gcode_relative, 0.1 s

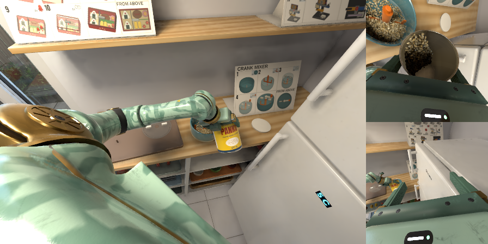R 359 -306 611, 83 47 -29, 54 -80 25, 110. L 486 158 193, 56 -28 -78, 34 -78 53, 99. Base. Head 40 49. Camera 89 50 646, 50 42 -75, 64 -77 0

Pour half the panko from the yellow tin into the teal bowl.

T2 G91 G1 X2.6 Y-2.3 Z3.5 A3.7 B-1.9 C-0.7 S90.6
